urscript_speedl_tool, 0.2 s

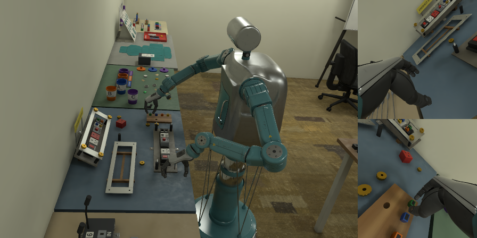R -94 984 1821, 0 100 0, -100 0 -6, 12, tips 15 28 125, 15 66 126, 7 44 74. L 67 900 1108, 0 100 0, 100 0 6, 73, tips 15 -3 124, 21 -91 126, 4 -91 125. Base. Camera 1023, 4 49 87, 100 -9 0

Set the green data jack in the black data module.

speedl(in_tool([0.001, -0.001, 0.051, 0.00, 0.00, 0.00]), a=5) # right
rq_move(223) # right
set_thumb([0.000, 0.000, 0.000]) # right
set_index([0.000, 0.000, 0.000]) # right
set_middle([0.000, 0.000, 0.000]) # right
speedl(in_tool([0.000, 0.000, 0.000, 0.00, 0.00, 0.00]), a=5) # left
rq_move(62) # left
set_thumb([0.000, 0.000, 0.000]) # left
set_index([0.000, 0.000, 0.000]) # left
set_middle([0.000, 0.000, 0.000]) # left
set_base([0.000, 0.000, 0.00])
